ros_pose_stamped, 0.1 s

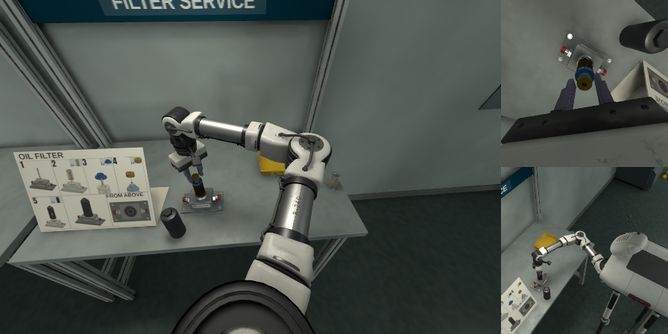R 731 152 166, 0 -1 -100, -67 74 -1, 35. Base. Head -5 44. Camera 251 -7 665, 71 -6 -70, -9 -100 0
pose: {position: {x: 0.7307, y: 0.1520, z: 0.1657}, orientation: {x: 0.362, y: -0.932, z: 0.005, w: 0.004}}
gripper: {position: 0.0351}
base: {forward: 0.0000, left: 0.0000, turn_left: 0.000}
head: {pan: -0.088, tilt: 0.775}

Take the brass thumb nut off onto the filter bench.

pose: {position: {x: 0.7318, y: 0.1529, z: 0.1647}, orientation: {x: 0.216, y: -0.976, z: 0.004, w: 0.005}}
head: {pan: -0.086, tilt: 0.774}
